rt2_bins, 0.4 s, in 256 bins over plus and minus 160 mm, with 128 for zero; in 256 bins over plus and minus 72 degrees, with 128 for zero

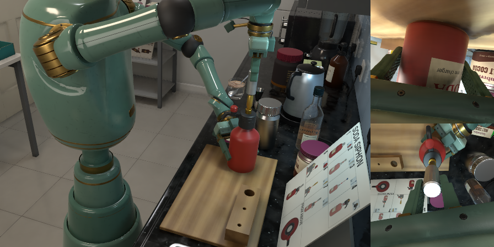R 533 -48 340, 1 0 -100, -1 100 0, 27. L 532 -45 59, 43 -76 -48, 87 49 0, 92. Base. Camera 465 -1059 740, -11 86 -50, 99 15 4

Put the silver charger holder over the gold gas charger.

0 128 128 99 128 128 128 255 128 128 128 128 128 128 65 128 128 128
